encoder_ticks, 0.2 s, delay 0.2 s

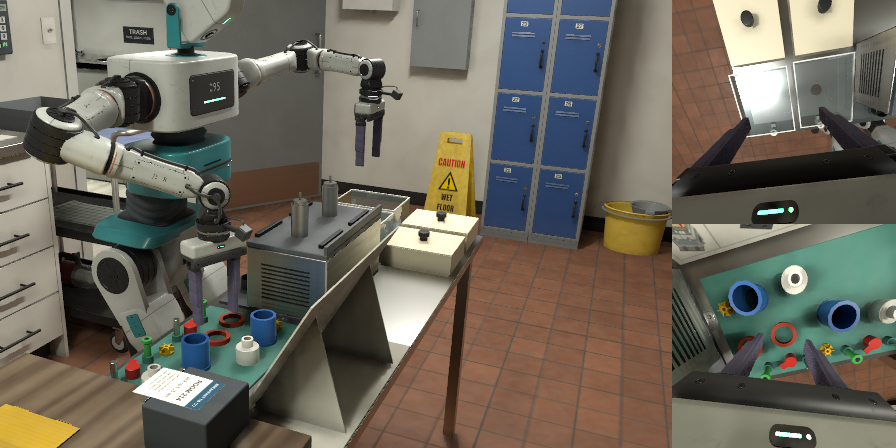R joints 85 75 -111 116 77 -68 67, 361 -359 65, 0 0 -100, -40 -92 0, 75. L joints 129 74 -128 104 99 -88 25, 413 423 241, 0 0 -100, -2 -100 0, 128. Torso joints 359. Base. Camera 1041 -1440 687, -34 88 -32, 93 37 3
3017,2901,785,3364,2927,1279,2808,75,3515,2894,590,3229,3178,1052,2328,128,359,0,0,2048

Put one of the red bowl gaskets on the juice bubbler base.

2976,2857,731,3313,2886,1367,2827,75,3515,2894,589,3229,3177,1053,2328,128,360,0,0,2048
